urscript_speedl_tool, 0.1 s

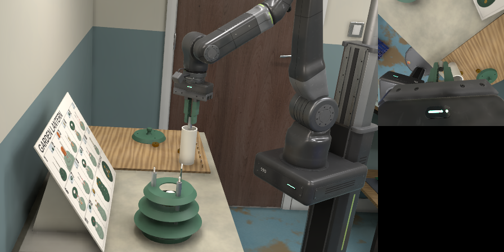R 44 449 1320, 0 100 0, -87 0 49, 12. Base. Camera 1478, 3 34 94, 100 -9 0

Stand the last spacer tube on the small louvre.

speedl(in_tool([0.253, -0.096, -0.028, -0.04, -0.07, -0.54]), a=5)
rq_move(239)
set_base([0.000, 0.000, 0.00])
